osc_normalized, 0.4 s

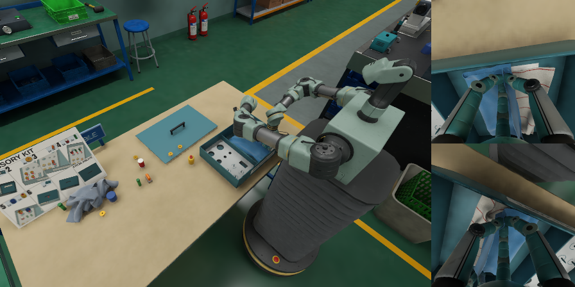R 346 -49 61, -11 0 -99, 10 99 -1, 1, tips 0 -6 148, 8 5 149, -8 6 148. L 551 -38 43, 8 -1 -100, 35 -93 3, 0, tips 0 9 148, 4 -4 148, -6 -4 149. Base. Camera 18 794 1062, 42 -48 -77, -70 -71 5

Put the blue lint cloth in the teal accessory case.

[-0.002, -0.029, -0.002, 0.000, 0.000, 0.000, 0.92, 0.000, 0.000, 0.000, 0.000, 0.000, 0.000, 0.000, 0.000, 0.000, 0.002, -0.034, 0.000, 0.000, 0.000, 0.000, 0.91, 0.000, 0.000, 0.000, 0.000, 0.000, 0.000, 0.000, 0.000, 0.000, 0.000, 0.000, 0.000]
